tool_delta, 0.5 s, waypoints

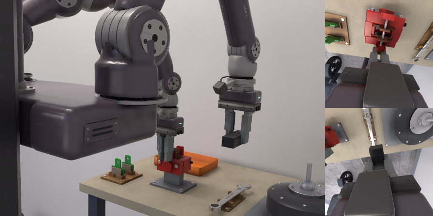R 198 217 906, 0 100 1, 83 1 -56, 31. L 20 320 1056, 0 100 -1, 83 -1 -56, 13. Base. Camera 427, 1 16 99, 100 -4 0

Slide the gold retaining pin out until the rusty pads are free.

R500500500499499501469 L491499500501500501487 B500500500
